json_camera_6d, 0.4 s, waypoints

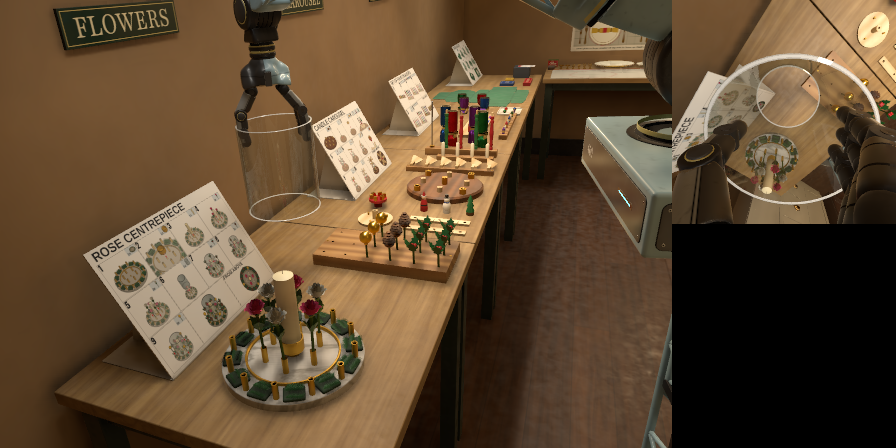R -154 -219 1262, 7 91 41, 97 -16 19, 123, tips 0 -64 181, 30 78 180, 0 83 178, -30 78 180. Camera 692, -7 -91 -41
{"arm": {"position": [-0.154, -0.219, 1.262], "rotation": [-0.238, -0.388, 0.890, 0.969, -0.157, 0.191], "gripper": 0.123, "thumb": [0.000, -0.064, 0.181], "index": [0.030, 0.078, 0.180], "middle": [0.000, 0.083, 0.178], "ring": [-0.030, 0.078, 0.180]}}

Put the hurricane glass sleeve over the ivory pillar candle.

{"arm": {"position": [-0.132, -0.204, 1.181], "rotation": [-0.212, -0.389, 0.896, 0.974, -0.158, 0.162], "gripper": 0.152, "thumb": [0.000, -0.115, 0.160], "index": [0.030, 0.121, 0.157], "middle": [0.000, 0.084, 0.177], "ring": [-0.030, 0.121, 0.157]}}
